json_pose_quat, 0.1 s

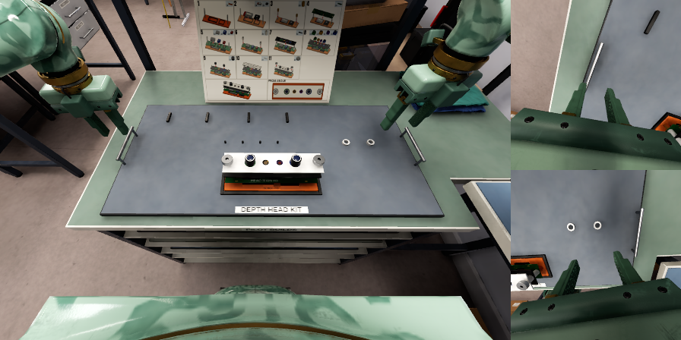R 493 -324 138, 0 2 -100, 16 -99 -2, 60. L 499 334 108, -1 1 -100, 13 -99 -1, 34. Base. Head 0 58. Camera 172 0 452, 53 0 -85, 0 -100 0
{"right": {"position": [0.493, -0.324, 0.138], "rotation": [0.009, -0.997, -0.081, 0.001], "gripper": 0.060}, "left": {"position": [0.499, 0.334, 0.108], "rotation": [0.005, -0.998, -0.064, 0.004], "gripper": 0.034}, "base": [0.000, 0.000, 0.000], "head": [0.000, 1.013]}

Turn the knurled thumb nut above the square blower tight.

{"right": {"position": [0.496, -0.332, 0.138], "rotation": [0.004, -0.994, -0.107, -0.002]}, "left": {"position": [0.499, 0.335, 0.108]}, "head": [-0.002, 1.010]}
